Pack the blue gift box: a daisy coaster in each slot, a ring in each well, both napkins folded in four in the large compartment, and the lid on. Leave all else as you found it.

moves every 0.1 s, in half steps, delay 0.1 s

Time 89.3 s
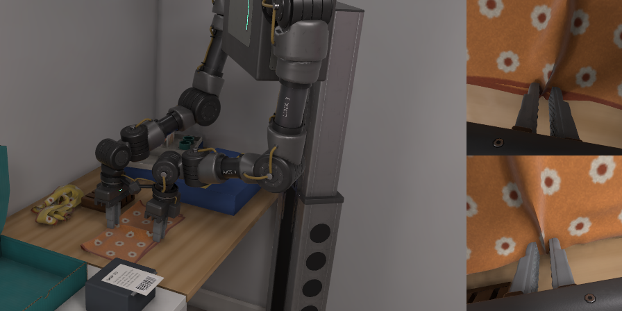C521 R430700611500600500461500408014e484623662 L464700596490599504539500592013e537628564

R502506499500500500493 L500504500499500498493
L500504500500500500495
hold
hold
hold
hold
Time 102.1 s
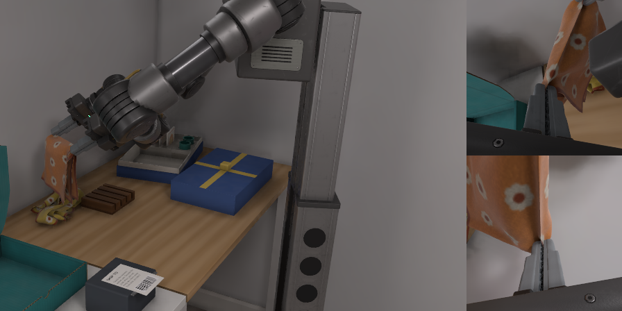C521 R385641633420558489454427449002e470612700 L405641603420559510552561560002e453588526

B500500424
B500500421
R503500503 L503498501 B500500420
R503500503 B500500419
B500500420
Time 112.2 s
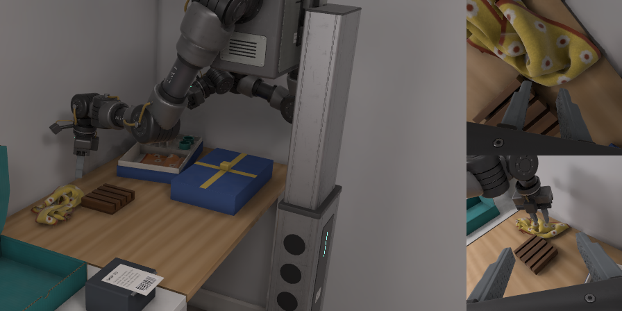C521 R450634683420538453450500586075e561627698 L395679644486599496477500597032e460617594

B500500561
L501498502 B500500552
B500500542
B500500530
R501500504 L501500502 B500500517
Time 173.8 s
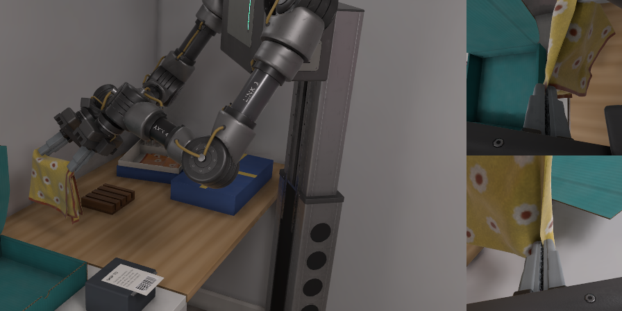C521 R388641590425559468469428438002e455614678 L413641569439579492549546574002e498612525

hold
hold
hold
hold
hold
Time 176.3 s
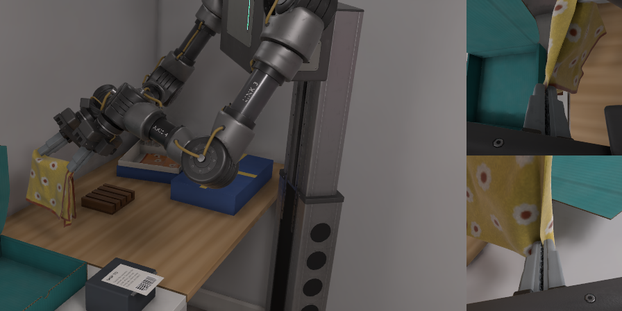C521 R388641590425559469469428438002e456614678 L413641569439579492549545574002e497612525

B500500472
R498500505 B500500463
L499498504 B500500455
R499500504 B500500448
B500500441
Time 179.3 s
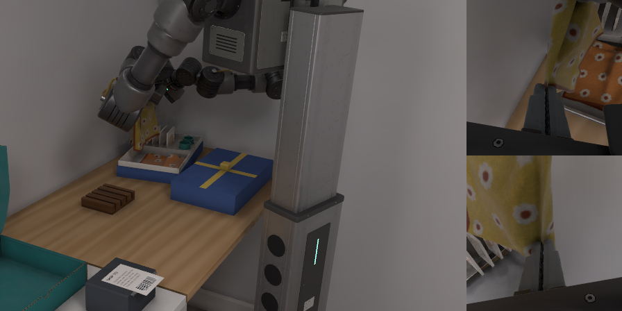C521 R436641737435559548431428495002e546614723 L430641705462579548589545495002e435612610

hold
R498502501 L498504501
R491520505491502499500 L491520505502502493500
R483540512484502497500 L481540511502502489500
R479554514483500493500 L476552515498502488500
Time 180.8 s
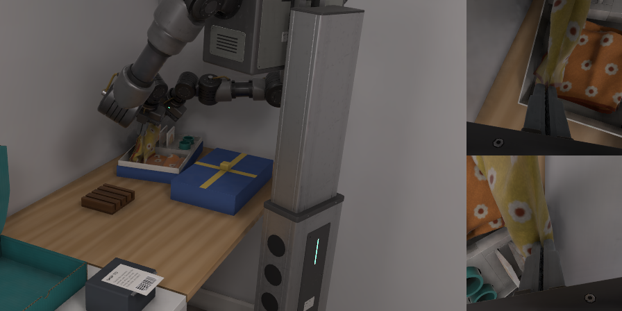C521 R442665740448577537420441509002e548618714 L435665708478589540595529487002e435611614

R551558488480498473500 L552556490488502489500
R551556488480498473500 L551554488488502489500
R552556490480498473500 L553554488488502489500
R552554490483500474500 L551556488485502488500
R552556490483500474500 L552556490485500488500
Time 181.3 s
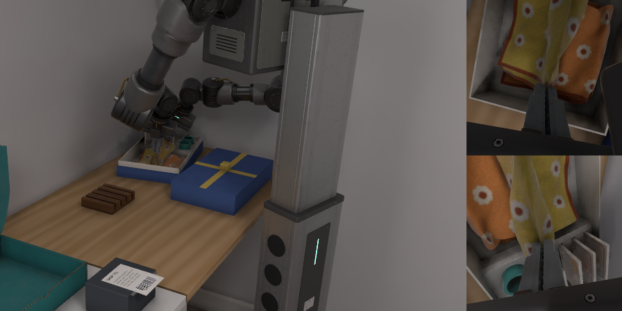C521 R455680737466592522409462516002e548621708 L448680705488595530597518483002e444614617

R551554488482500472500 L550554491488500489500
R547550490483498474500 L547550490488502491500
R529530492490500484500 L532532493491502493500
R512512498
R502500499499500498500
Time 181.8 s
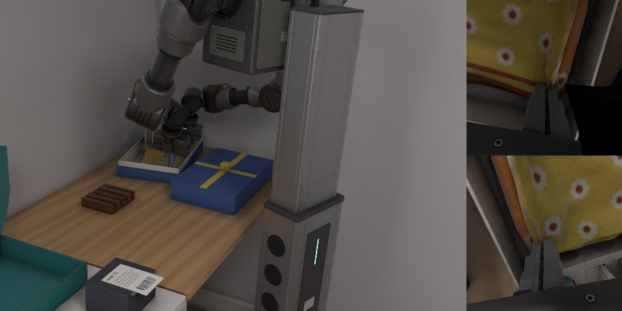C521 R466692735485598508403483520002e545621705 L459692703496598520598508481002e451615623

L499500498
hold
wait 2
R501502502 L500502500
hold
hold
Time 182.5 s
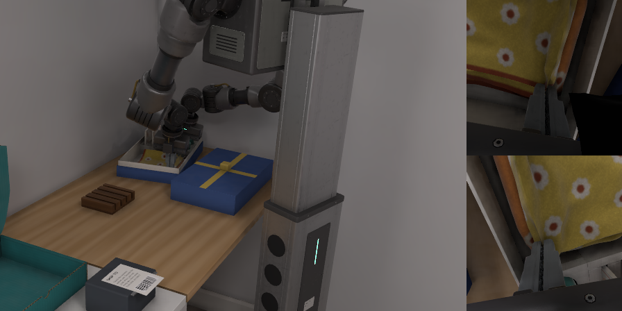C521 R466693734486599508403485520002e544621705 L460693702497598519598507481002e451615623

hold
R500500500500500500515 L500500500500500500515
hold
hold
hold
hold
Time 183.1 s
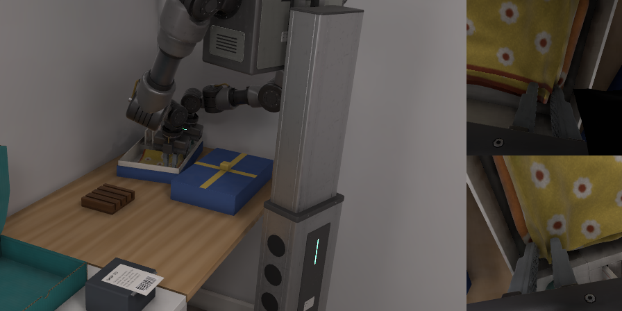C521 R466693735486599508403485520017e544621705 L460693702497598519598507481017e451615623

hold
R502488499503500501500 L504488499503500503500
R506468500504500505500 L506468498506500506500e492504484
R510454499506500504500 L508454497507500508500
R508448497506500504500 L506448500509500507500
R496438499507500502500 L497440499510500509500
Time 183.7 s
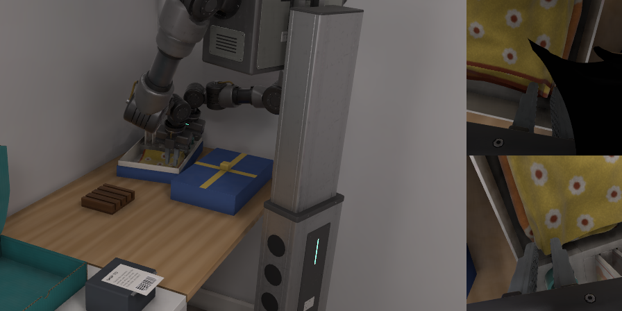C521 R467687735484598510403482519017e548622704 L461687702493597522598511481017e450616620

R480418505511500502500 L485424499514500514500
R476424504 L485428476513492512500
R486458503504500501500 L495456438510478503500
R497488499502500499500 L509484406505470496500
R502498499 L515496393502466493500
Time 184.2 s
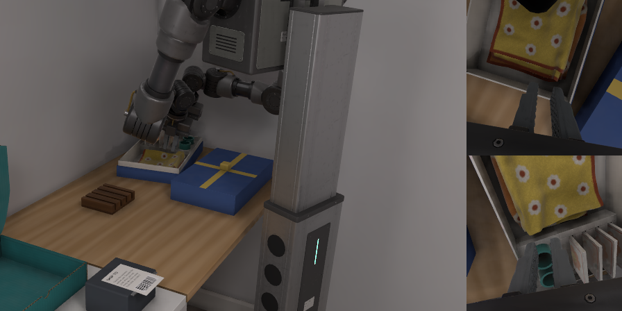C521 R464672735482597516404479518017e547622703 L459672697484594531597520489017e451620609

L519498392501466491500
L519502392499466490500
L517502390499466490500
L517502390499466490500
L517500392499466490500
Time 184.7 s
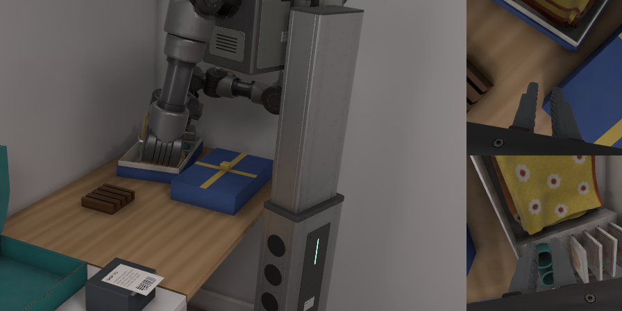C521 R464671735482597517404479518017e547622703 L463671667483595526597512521017e466626583

L517500392499464490500
L515500393497466491500e543484406
L517500392494466489500e557480410
L518500394491466486500e599476421
L517498392488464483500e649470441
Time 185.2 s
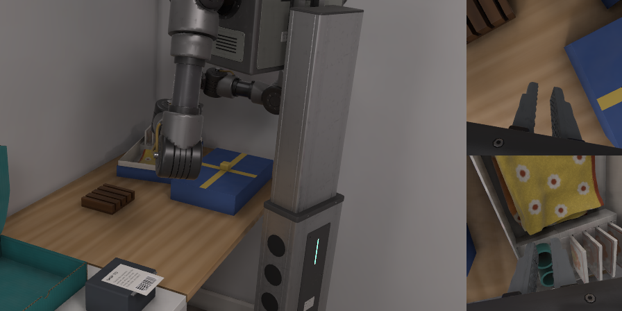C521 R464671735482597517404479518017e547622703 L467671642485597520589504546017e478623558

L518498390483464481500
L518498388475464477500
L515498410478470480500
L509500452488484489500
hold
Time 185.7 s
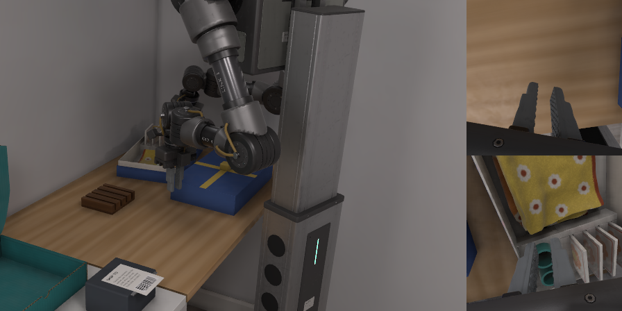C521 R465671735482597517404479518017e547622703 L472671614500600501570499572017e520614555

hold
hold
hold
hold
L501498504
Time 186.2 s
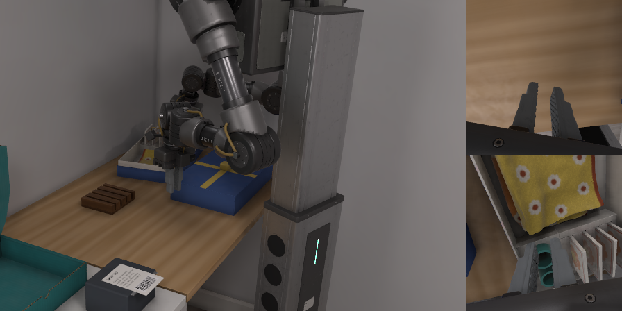C521 R465671735482597517404479518017e547622703 L471671613500600500570500572017e520614555

R500500500
R500500500
L501500502
hold
hold
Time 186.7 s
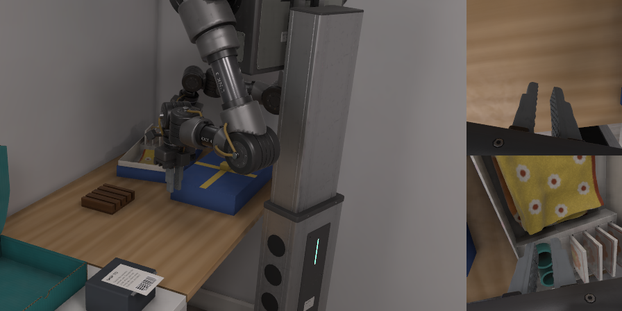C521 R465671735482597517404479518017e547622703 L471671614500600500570500572017e520614555

hold
B494500509
B485500526
R502496495 L502498495 B475499544
R504492492 B468498557
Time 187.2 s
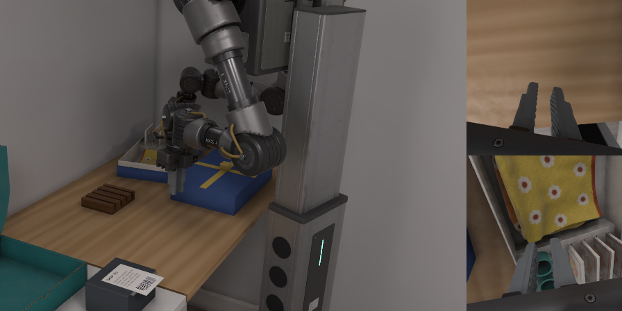C521 R462672729482597516403480513017e547622702 L474671609500600500566500575017e524614552

R502494493 B463498562
L503500497 B464498560
B468498555
R499502504 B475499543
B484500525
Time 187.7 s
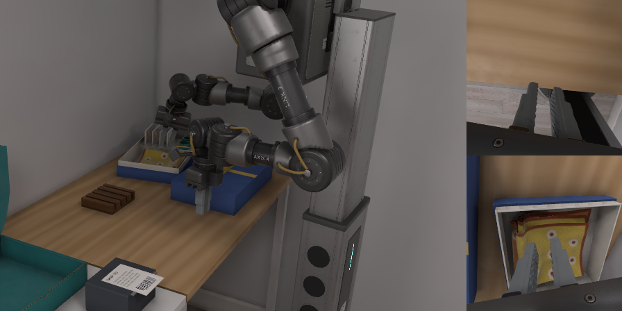C521 R455671697478597512403479491017e543622690 L495671582500600500548500588017e555614539

L497500503
R498504505
L495502504
hold
hold
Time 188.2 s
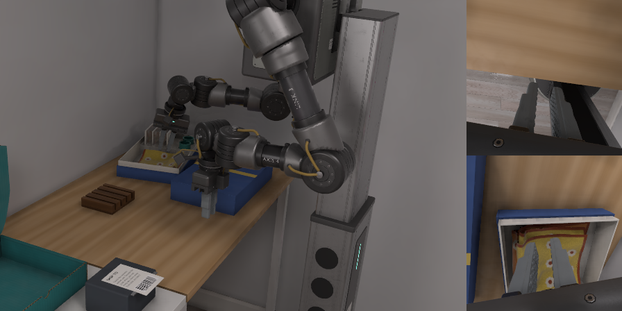C521 R455672694478597511403480489017e544622688 L497671580500600500546500589017e561614537

hold
hold
hold
R519500500494522502540
R540500499489544506540
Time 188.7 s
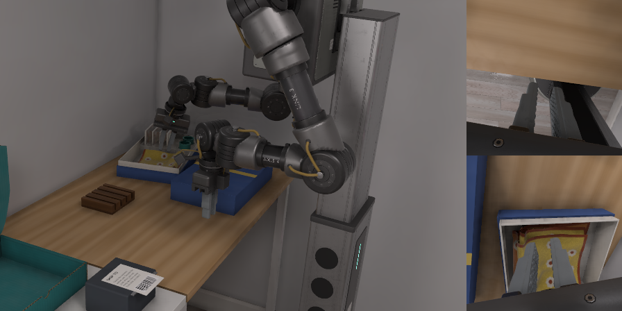C521 R455671694478597511403479489017e544622688 L497671580500600500546500589017e561614537

R554500496487556507537
R554498496487558507500
R551500495487558507500
R549502495487556507500
R550502497486556507500
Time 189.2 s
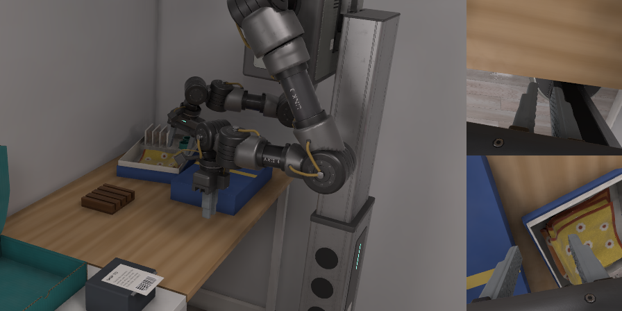C521 R468671693478597511411475539058e556626684 L497671580500600500546500589017e561614537

R552500497486556507500
R552500497487556507500
R552502497487556507500
R552502497487556507500
R550502497485556505500
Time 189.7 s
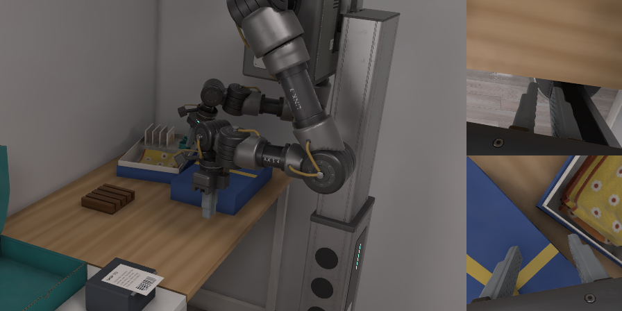C521 R481671692477597511444478579058e570627683 L497671580500600500546500589017e561614537

R550500497485556505500
R551500495487556507500
R552500497487556507500
R552502499486556507500
R550502497485556505500
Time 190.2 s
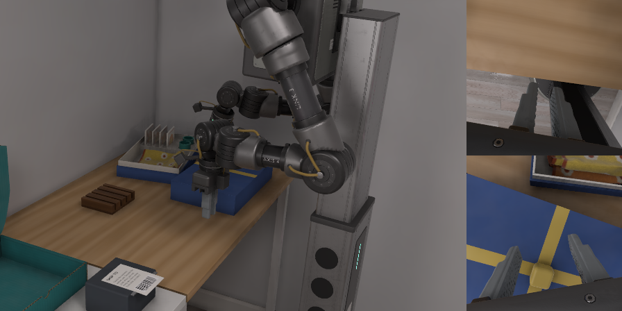C521 R494671691476597510490487599058e583627685 L497671580500600500546500589017e561614537

R551500495487556505500
R549500495487554505500
R545500497487550507500
R529500498491534505500
R513500500496516501500
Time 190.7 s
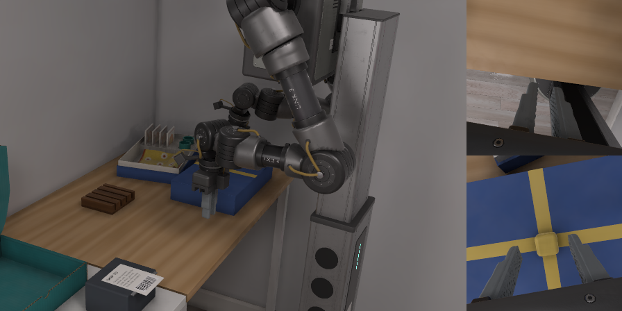C521 R506671690476597510533499594058e595625687 L497671580500600500546500589017e561614537

hold
hold
hold
hold
hold
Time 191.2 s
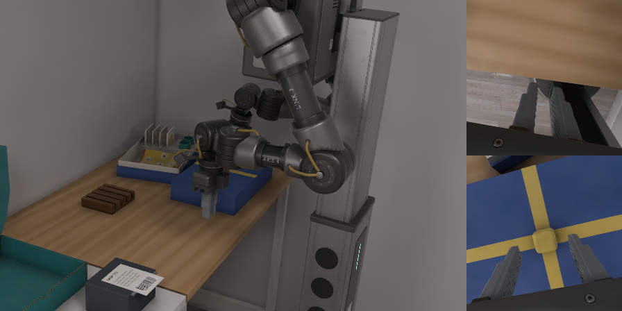C521 R507671690476597510540500592058e596624687 L497671580500600500546500589017e561614537

R499500498
hold
hold
hold
R500520500500498500500
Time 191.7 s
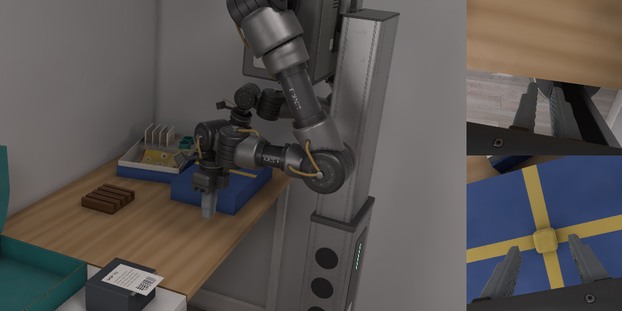C521 R507671690476597510540500592058e596624688 L497671580500600500546500589017e561614537

R498540501
R498554501502498499500
R500554500
R500536500
hold
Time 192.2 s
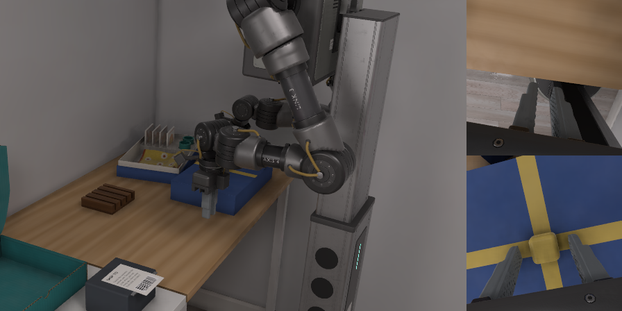C521 R507682689476597510539500592058e596626676 L497671579500600500546500589017e561614537

hold
R503500501500500500460
R500500500500500500460
R500500500500500500460
R500500500500500500460
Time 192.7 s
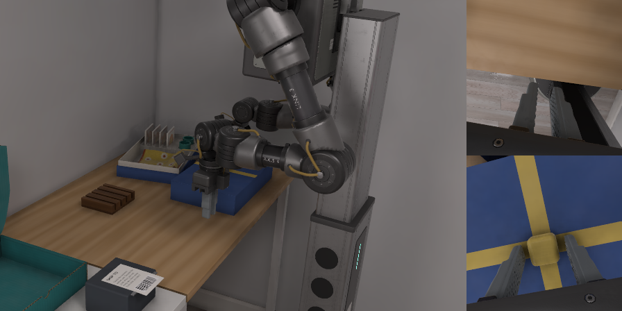C521 R507683690476597510538500592042e596626675 L497671580500600500546500589017e561614537

R500500500500500500465
hold
hold
hold
R500496500
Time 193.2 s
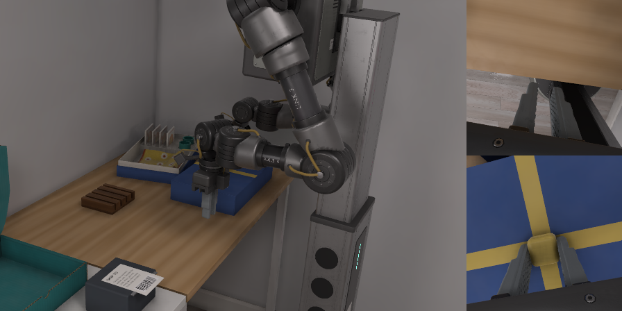C521 R507683690476597510538500592031e596626675 L497671580500600500546500589017e561614537

R499474503
R495450504
R492438507
R489436510
R480438515e472498548
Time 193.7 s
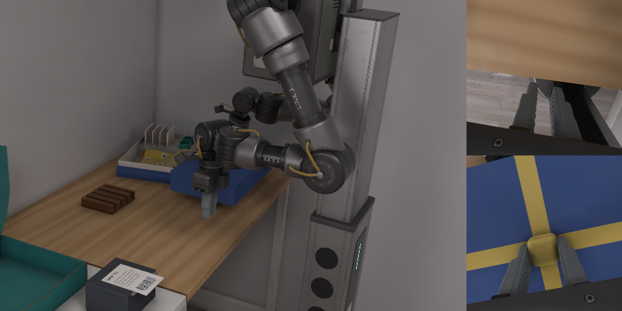C521 R506673691476597511539499592031e595625684 L497671580500600500546500589017e561614537

R469444521e460502531
R449456537500498500500e442510497
R433470551500494500500e424514476
R423478559500494500500e412512472
R422480561500494500500e407506484
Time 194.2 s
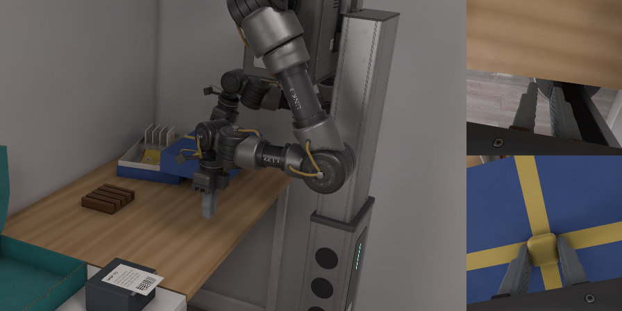C521 R494662700476597509536500593031e583627688 L497671580500600500546500589017e561614537

R423482563500494500500e406500493
R424482561501492502500
R422482561503492501500
R424484561503492501500
R426488560500492500500
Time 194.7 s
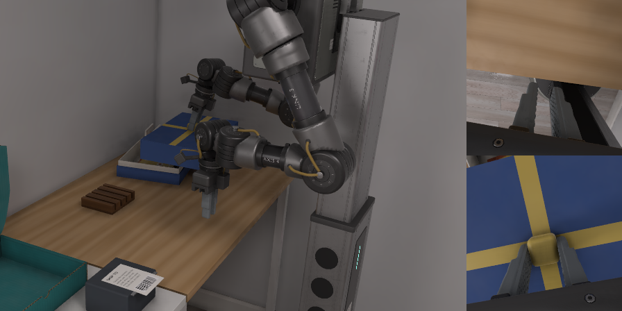C521 R477658714475597508530500595031e559626685 L497671580500600500546500589017e561614537

R429492557500492500500
R430496554500490500500
R432498554501490502500
R436500552501490502500
R441500548503492501500
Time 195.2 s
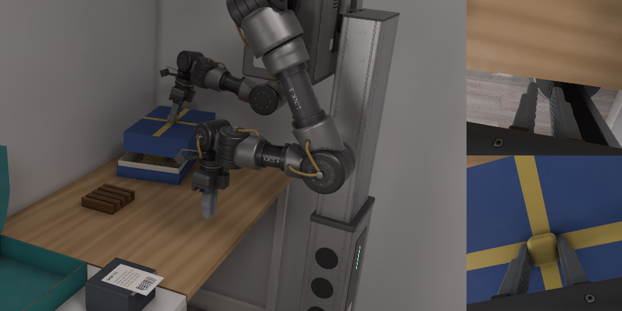C521 R457657730475597505521501598031e537619687 L497671580500600500546500589017e561614537

R461500533503494501500
R482498515
R497498503
hold
hold
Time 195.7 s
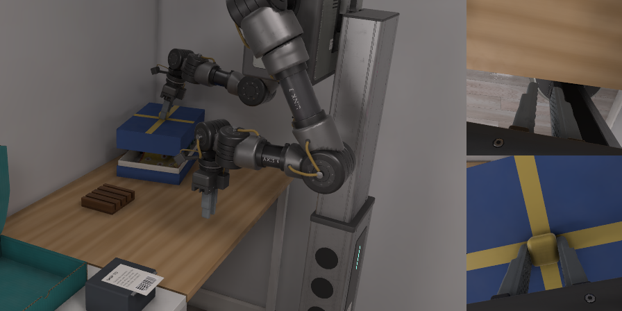C521 R450657735474596505517500598031e527614691 L497671580500600500546500589017e561614537

hold
hold
R501504502
R501510502
R500522500
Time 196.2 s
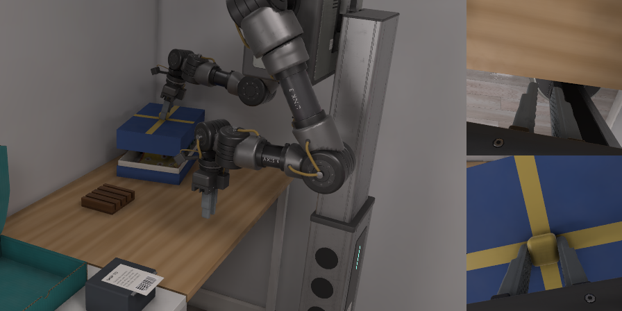C521 R450658736474596505517500598031e527614691 L497671580500600500546500589017e561614537

R500532500
R502538499
R502536499
R500528500500500500500
R500520500
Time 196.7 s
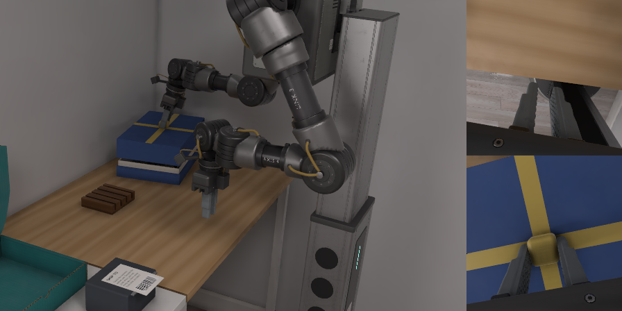C521 R450666736474597505517500598031e527614689 L497671580500600500546500589017e561614537

R500516500
R500516500
hold
R500502500
hold
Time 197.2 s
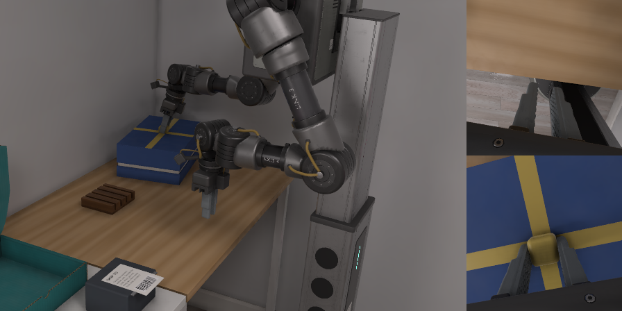C521 R450670736474597505517500598031e527614689 L497671580500600500546500589017e561614537

hold
R502506499
R502514499
R499518498
R500516500
R500506500
R502502499
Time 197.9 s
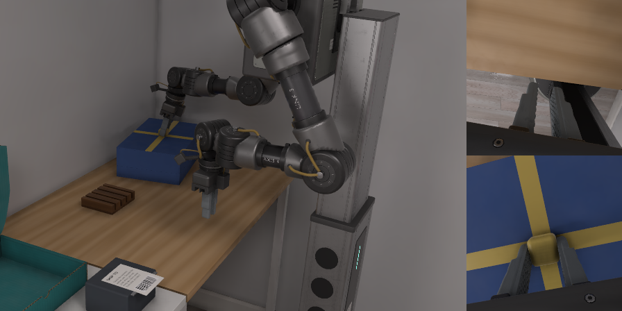C521 R449673736474597505517500598031e526614688 L497671580500600500546500589017e561614537

hold
hold
hold
hold
R500502500500500500525
hold
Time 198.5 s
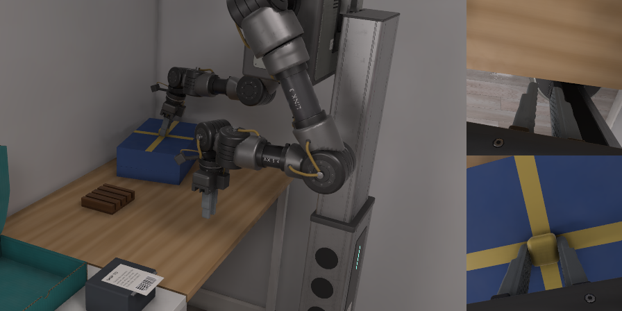C521 R450673736474596505518500598031e527614688 L497671580500600500546500589017e561614537

hold
hold
R500494500
R502464499
R506432498
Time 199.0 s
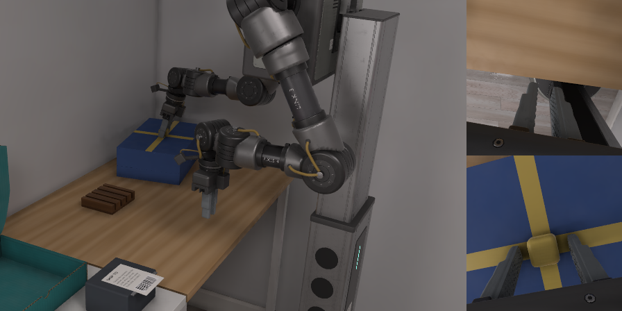C521 R450673736474596505517500598056e527614688 L497671580500600500546500589017e561614537

R522410490
R538412482
R531442485
hold
R502498499
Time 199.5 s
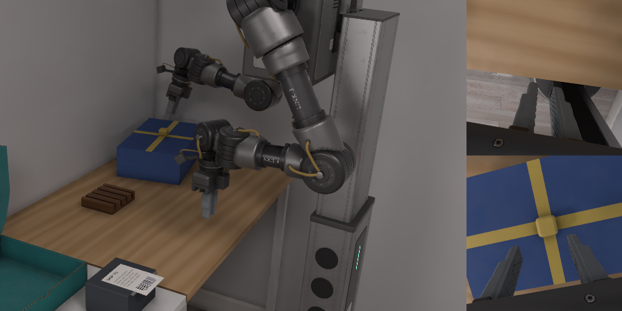C521 R455654733474596505517500598056e533617689 L497671580500600500546500589017e561614537

hold
hold
hold
hold
hold
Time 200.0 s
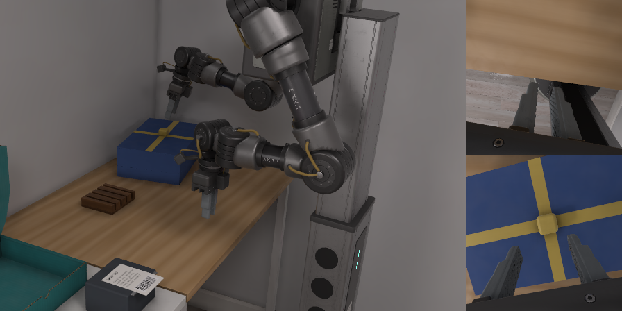C521 R455654733474596505517500598056e533617689 L497671580500600500546500589017e561614537

hold
hold
hold
hold
hold
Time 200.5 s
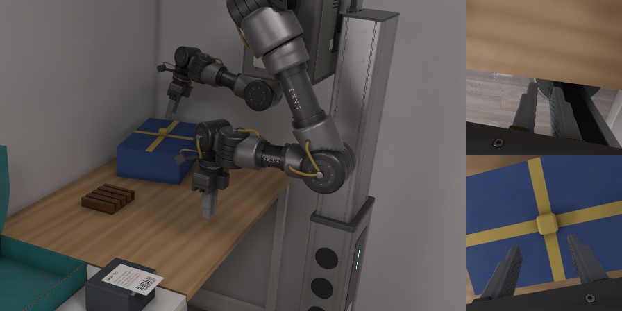C521 R455654733474596505517500598056e533617690 L497671580500600500546500589017e561614537

hold
hold
hold
hold
hold
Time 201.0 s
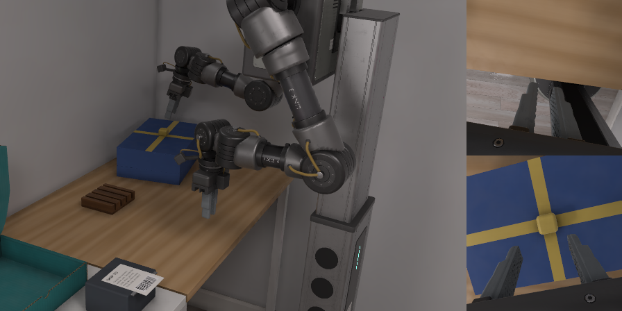C521 R455654733474596505517500598056e533617690 L497671580500600500546500589017e561614537

done
